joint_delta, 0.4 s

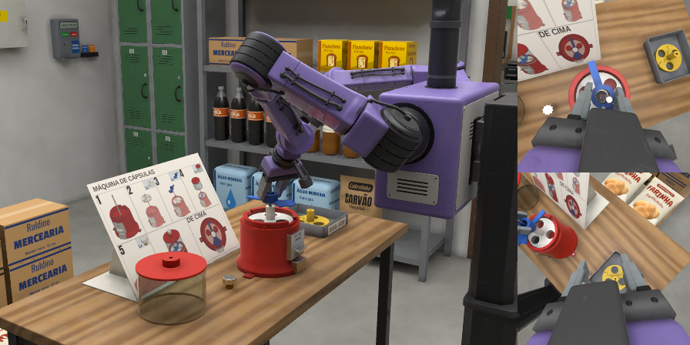R joints 123 71 56 106 -50 -62 -8, 553 -265 1045, 36 45 -82, 78 -63 0, 60. L joints 126 22 48 122 -106 -47 100, 479 14 962, 51 -27 -82, -46 -89 0, 41. Torso joints 770. Base. Camera -351 1366 1420, 52 -82 -25, -84 -54 0

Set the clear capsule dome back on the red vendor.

R500500500499501500499500 L462492490491443497537490 B500500500
